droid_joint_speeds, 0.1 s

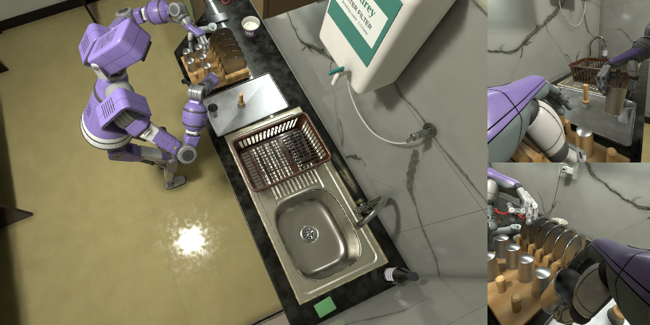R joints 54 31 -25 128 51 -81 35, 454 -40 1013, -3 42 -91, 91 39 15, 47, tips 15 14 124, 24 76 125, 6 76 125, -10 43 56. L joints 67 61 -36 104 112 -59 -9, 478 157 1043, -20 -55 -81, -74 63 -24, 65, tips 15 -7 125, 24 -87 126, 6 -86 125, -10 -40 66. Torso joints 448. Base. Camera 288 -969 2293, 12 33 -94, 92 -39 -2

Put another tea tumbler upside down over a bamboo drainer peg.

[-0.30, -0.10, 0.33, -0.13, 0.20, 0.44, 0.11, 0.67, 0.000, 0.000, 0.000, 0.000, 0.000, 0.000, 0.000, 0.000, 0.000, 0.000, 0.000, 0.000, 0.02, -0.28, 0.02, -0.28, 0.13, 0.17, 0.32, 0.32, 0.000, 0.000, 0.000, 0.000, 0.000, 0.000, 0.000, 0.000, 0.000, 0.000, 0.000, 0.000, 0.000, 0.000, 0.000, 0.00]
